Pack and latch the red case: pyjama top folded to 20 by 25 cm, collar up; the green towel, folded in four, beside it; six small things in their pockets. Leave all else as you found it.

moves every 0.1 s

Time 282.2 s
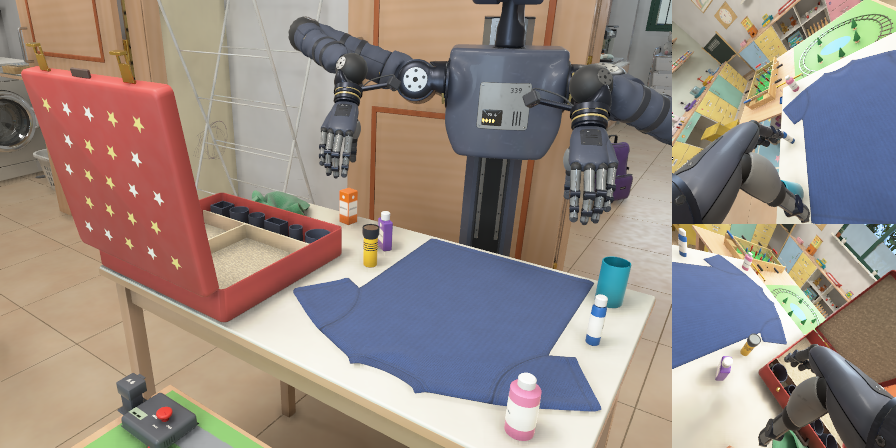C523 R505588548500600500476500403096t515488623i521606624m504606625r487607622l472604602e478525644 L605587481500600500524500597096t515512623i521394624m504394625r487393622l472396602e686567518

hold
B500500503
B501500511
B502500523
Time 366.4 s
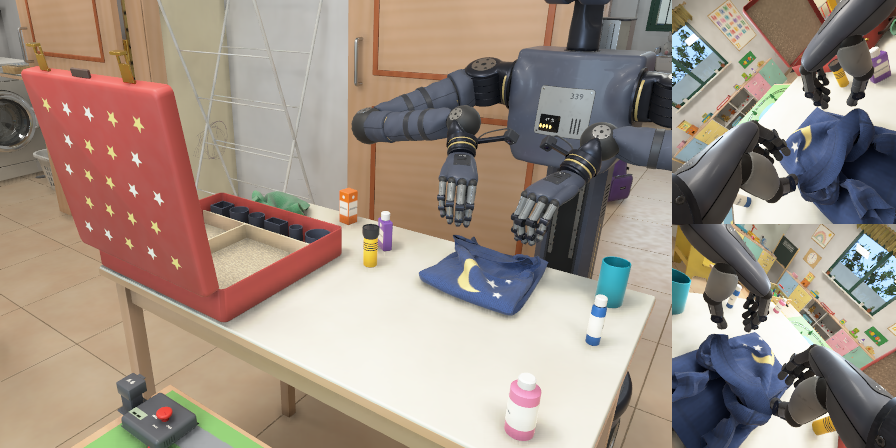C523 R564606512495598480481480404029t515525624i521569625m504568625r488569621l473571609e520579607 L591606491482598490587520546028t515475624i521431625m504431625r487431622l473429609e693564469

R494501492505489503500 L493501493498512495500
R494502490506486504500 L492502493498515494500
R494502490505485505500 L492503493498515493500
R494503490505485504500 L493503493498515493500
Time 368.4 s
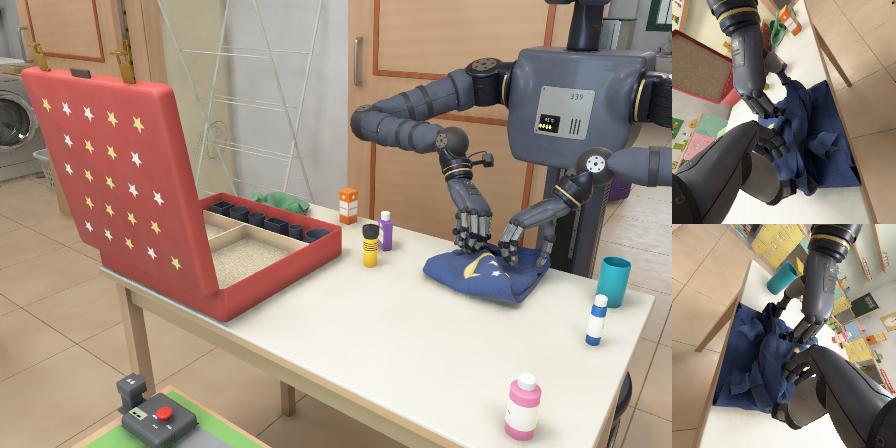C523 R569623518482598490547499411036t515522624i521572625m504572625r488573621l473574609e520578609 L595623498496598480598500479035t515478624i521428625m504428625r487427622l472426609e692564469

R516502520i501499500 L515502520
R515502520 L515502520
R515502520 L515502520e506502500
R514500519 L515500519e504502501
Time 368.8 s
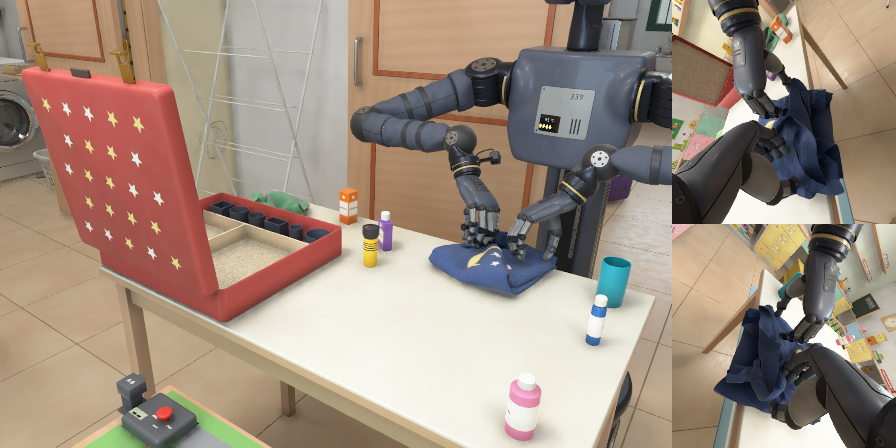C523 R575624525482598490547499411035t515522624i521572625m504572625r488573621l473574609e520580613 L601624506496598480598500479035t515478624i521428625m504428625r487427622l472426609e695566469

R510494514501502498500i500499501 L511494513502498500500e503498501
R505486508502504497500 L506486507504495499500
R501480503502505497500 L503480502504495499500
R499477501502504497500i500500499e495486497 L502477499503495499500
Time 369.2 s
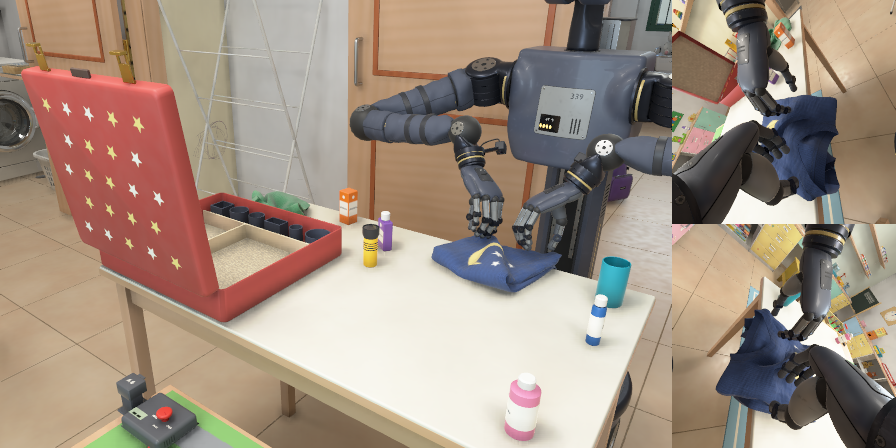C523 R578619531485599492542500409035t515521624i521571626m504572625r488573621l473574609e519578614 L605619511498599484599500484035t515478624i521428625m504428625r487427622l472426609e696564469

R496475500502506496500e495484498 L502475496504494499500
R494475500502508495500 L501475494505493500500
R492477497501509495500 L499477491505491500500
R489479493501509495500 L497479488505491500500
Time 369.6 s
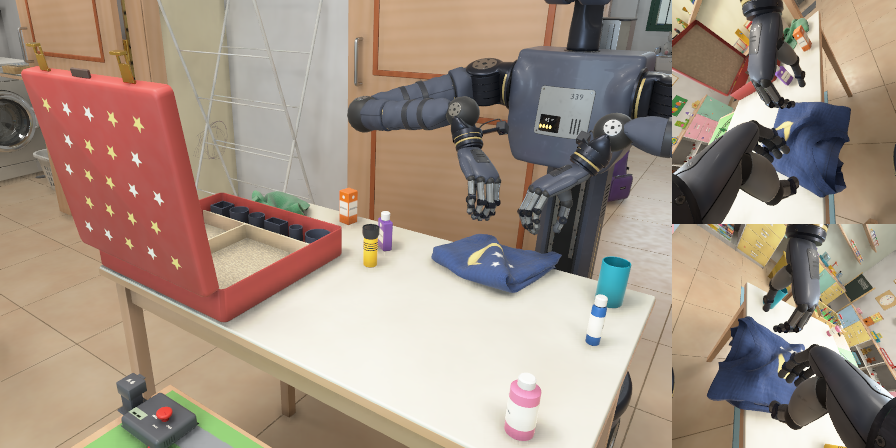C523 R576608531491599496532499405035t515521624i522571625m504572625r488573621l473574609e518572613 L605608509499600490600500495035t515478624i521428625m504428625r487427622l472426609e699558469

R486481490501509495500 L494481484505491500500
R484483489502508496500 L493483481505491500500
R483485488502508496500 L493485480504492500500
R484487487501507496500 L493487481504493500500
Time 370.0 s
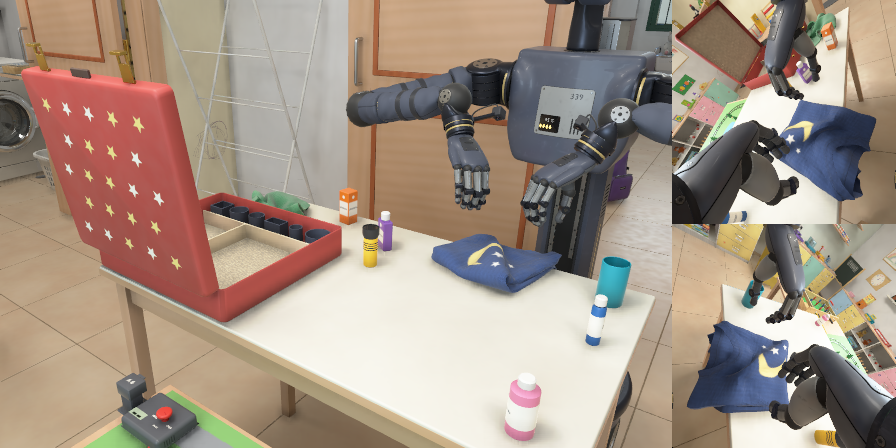C523 R570601526497600499520500402035t515521624i522571625m504572625r488573621l473574609e517569612 L603601501500600497600500508035t515478624i521428625m504428625r487427622l472426609e700555469

R487491490500506498500 L494491485503495500500
R491494493500504499500 L496494490502496500500
R496497497 L498497495
hold
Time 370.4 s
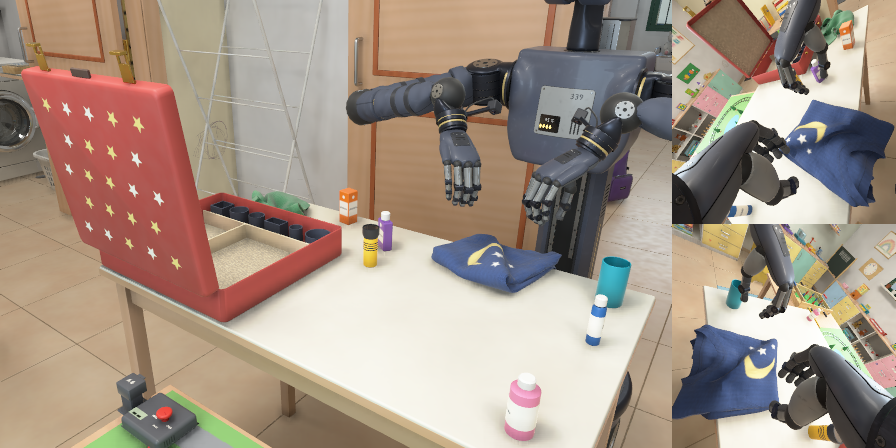C523 R566598523500600500514500401035t515521624i522571625m504572625r488573621l473574609e517568611 L601598496500600501599500514035t515478624i521428625m504428625r487427622l472426609e700554469

hold
hold
R497500496500503500500t500496500i499504500m500504500r500503500l500504500 L494501496t500504500i500496500m500496500r500497500l500496500
R494501492501505500500 L488501492500499499500
R491503489501508500500t500497500r500503500 L482503488500498499500e484496497
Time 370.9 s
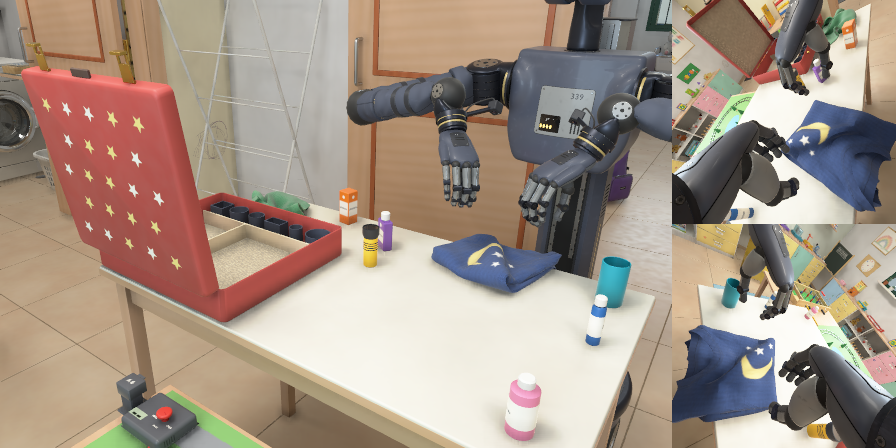C523 R565598521500600500510500401040t515519624i521574625m504575625r487575621l473577609e517568610 L598598495501600501599499515040t515481624i521425625m504425625r487425622l472423609e697554469

R489504487501510500500 L478504485499498499500e481498498
R489505486501512500500 L477506485499498499500e480501498
R490507486501513500500 L477508486500497499500
R490511486501513500500 L477511487500497499500
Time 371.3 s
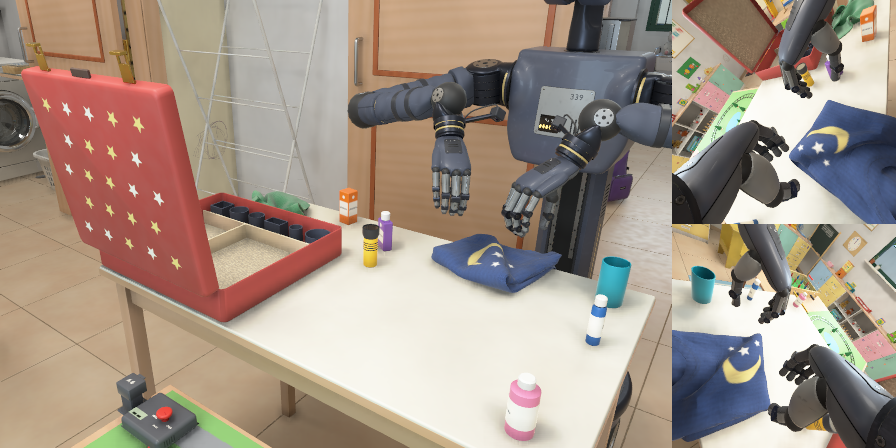C523 R561600516500600502495502400042t515518624i521575625m504576625r487576621l473578609e518569605 L590600489502600500598498517043t515482624i521424625m504424625r487424622l472422609e688554468

R490514487502514500500 L478513489500497499500
R492517487502514500500 L480517492500498499500
R494520488502512500500e505506487 L482520495500498499500
R496523490502511499500e505507489 L485523497500497498500
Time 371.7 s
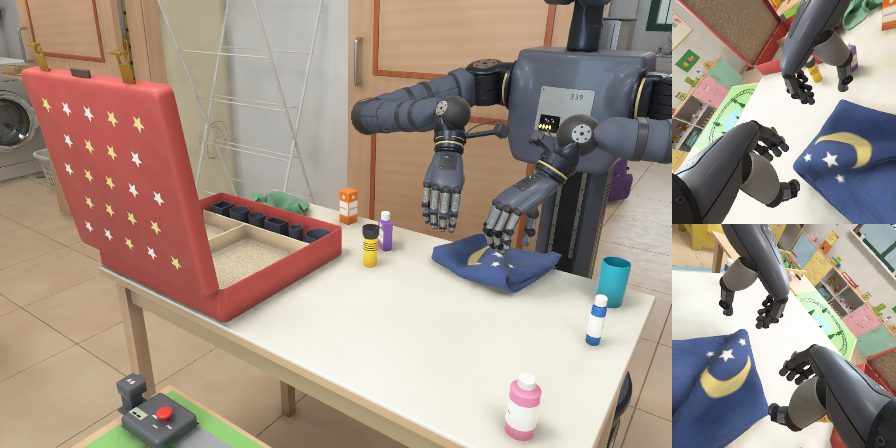C523 R557608510502600505473505404042t515518624i521575625m504576625r487576621l473578609e520571599 L580608485505600501598495521043t515482624i521424625m504424625r487424622l472422609e679558468

R498525493501510499500 L489525498
R499527496501507500500 L494527499500499499500
R500526499 L498527500
R501521500500501500500 L501521500
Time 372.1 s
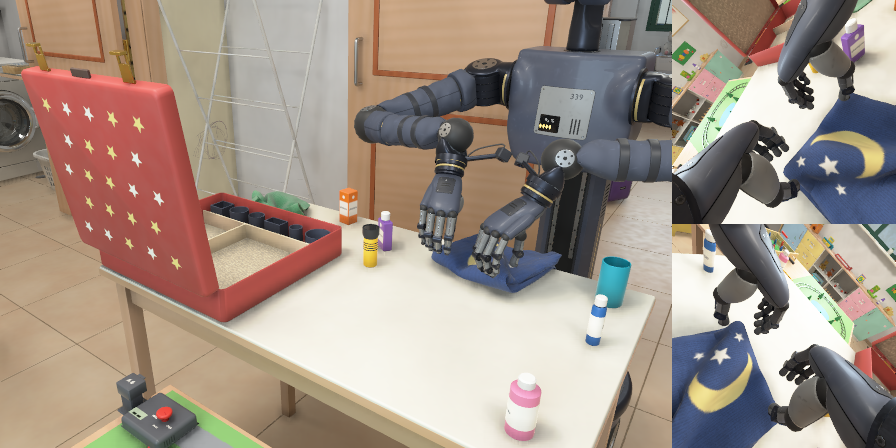C523 R556619508503600507463507407042t515518624i521575625m504576625r487576621l473578609e522577597 L577619484507600502597493523043t515482624i521424625m504424625r487424622l472422609e675563469

R501514501500501500500 L501513501
R501506501 L500506501
hold
R500500500
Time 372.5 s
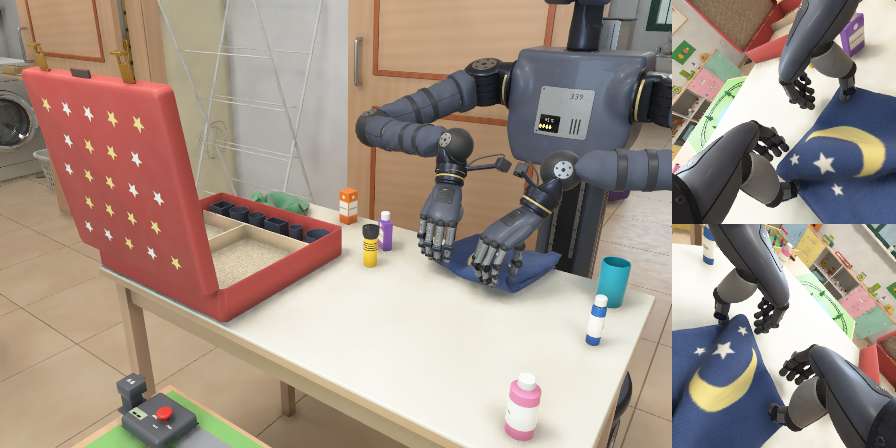C523 R556623508503600507463507408042t515518624i521575625m504576625r487576621l473578609e523579597 L577623484507600502597493524043t515482624i521424625m504424625r487424622l472422609e675565469

hold
hold
R500502500 L500502501
R500504501 L500504501
R500506501 L500506501
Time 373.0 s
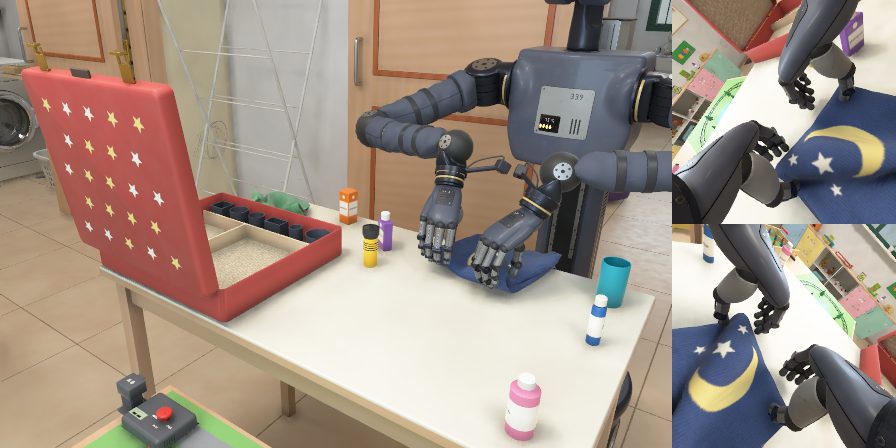C523 R556624508503600507463507408042t515518624i521575625m504576625r487576621l473578609e523579598 L577624484507600501597493524043t515482624i521424625m504424625r487424622l472422609e675566469

R500507502500501500500 L500507502500499500500
R501508502 L500508502
R501508502500501501500 L500507502
R500506501 L500505502
